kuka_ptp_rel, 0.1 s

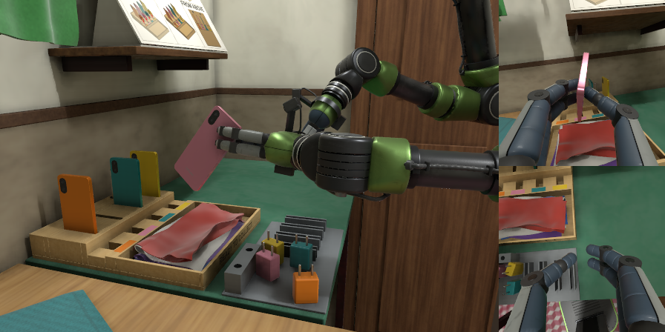R joints -13 -26 136 25 -66 105, 417 -137 159, 53 -13 -84, -26 -97 -1, 14, tips 0 -16 145, 12 15 146, -12 15 147. L joints -6 -14 106 84 -56 -7, 548 39 230, 92 -39 9, -36 -91 -21, 2, tips 0 10 144, 12 -9 146, -12 -9 146. Torso joints 678. Base. Camera 467 710 350, 6 -97 -25, -100 -6 -1

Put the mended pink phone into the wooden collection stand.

R: GRIP(15.2)
L: PTP_REL {A1 -0.85, A2 1.12, A3 0.78, A4 -4.10, A5 0.74, A6 6.25}
L: GRIP(0.0)
